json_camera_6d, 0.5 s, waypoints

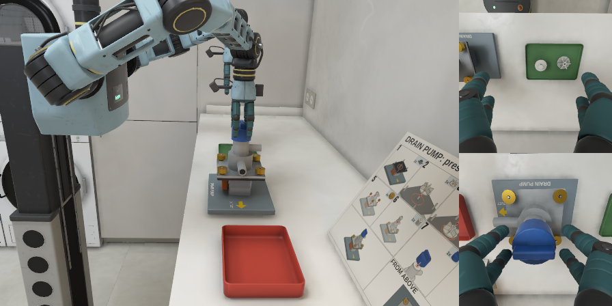R 33 -69 957, -4 94 33, -4 -33 94, 66, tips 19 -41 131, 19 42 131, -19 42 131, -19 -42 131. L 7 -225 1186, -4 94 33, -4 -33 94, 112, tips 19 66 131, 19 -66 131, -19 -66 131, -19 66 131. Base. Camera 463, 4 -94 -34
{"right": {"position": [0.033, -0.069, 0.957], "rotation": [-0.998, -0.025, -0.050, -0.039, -0.334, 0.942], "gripper": 0.066, "thumb": [0.019, -0.041, 0.131], "index": [0.019, 0.042, 0.131], "middle": [-0.019, 0.042, 0.131], "ring": [-0.019, -0.042, 0.131]}, "left": {"position": [0.007, -0.225, 1.186], "rotation": [-0.999, -0.022, -0.048, -0.038, -0.335, 0.942], "gripper": 0.112, "thumb": [0.019, 0.066, 0.131], "index": [0.019, -0.066, 0.131], "middle": [-0.019, -0.066, 0.131], "ring": [-0.019, 0.066, 0.131]}, "base": [0.000, 0.000, 0.000]}

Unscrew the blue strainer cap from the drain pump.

{"right": {"position": [0.034, -0.065, 0.958], "rotation": [-0.999, -0.020, -0.048, -0.038, -0.336, 0.941], "gripper": 0.059, "thumb": [0.019, -0.039, 0.131], "index": [0.019, 0.039, 0.131], "middle": [-0.019, 0.039, 0.131], "ring": [-0.019, -0.039, 0.131]}, "left": {"position": [0.007, -0.225, 1.185], "rotation": [-0.999, -0.023, -0.048, -0.038, -0.335, 0.941], "gripper": 0.112, "thumb": [0.019, 0.066, 0.131], "index": [0.019, -0.066, 0.131], "middle": [-0.019, -0.066, 0.131], "ring": [-0.019, 0.066, 0.131]}, "base": [0.000, 0.000, 0.000]}
